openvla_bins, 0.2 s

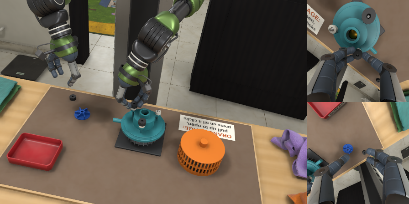R -279 -78 910, -21 69 69, -76 -56 32, 40, tips 0 -29 145, 12 28 147, -12 28 147. L -62 3 924, -3 72 70, -87 32 -37, 16, tips 0 18 144, 12 -14 146, -12 -15 146. Base. Camera 740, 12 -75 -65

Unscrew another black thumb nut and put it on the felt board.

128 128 128 128 128 128 84 128 128 128 128 128 128 128 128 128 128 125 126 122 161 156 47 128 131 128 128 124 128 128 124 128 128 128 128
